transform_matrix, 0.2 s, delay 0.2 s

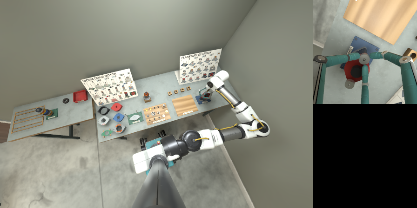R 348 -590 107, 0 0 -100, 100 -9 0, 26, tips 0 -19 199, 17 9 200, -17 10 199. Base. Camera 85 -30 1009, 34 -11 -93, -33 -94 -1
matrix: 0.092 0.996 0.003 0.348 0.996 -0.092 0.001 -0.590 0.001 0.003 -1.000 0.107; gripper: 0.026; thumb: 0.000 -0.019 0.199; index: 0.017 0.009 0.200; middle: -0.017 0.010 0.199
base: 0.000 0.000 0.000

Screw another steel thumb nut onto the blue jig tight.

matrix: -0.826 0.564 -0.001 0.348 0.564 0.826 -0.004 -0.590 -0.002 -0.004 -1.000 0.107; gripper: 0.025; thumb: 0.000 -0.018 0.199; index: 0.016 0.009 0.200; middle: -0.016 0.010 0.199
